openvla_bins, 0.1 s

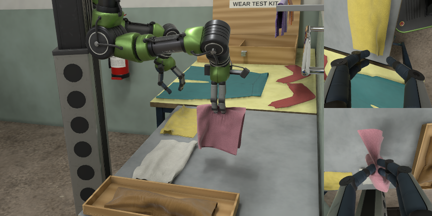R 175 -1 1205, 4 94 34, -31 34 -89, 1, tips 0 -12 145, 12 6 147, -12 6 147. L 55 -84 1717, 37 91 21, -87 26 41, 36, tips 0 27 146, 12 -26 146, -12 -26 147. Base. Camera 1405, -5 -94 -34

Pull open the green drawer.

132 122 136 128 121 126 0 128 128 128 128 128 128 128 128 128 128 128 128 128 128 128 74 128 128 128 128 128 128 128 128 128 128 128 128
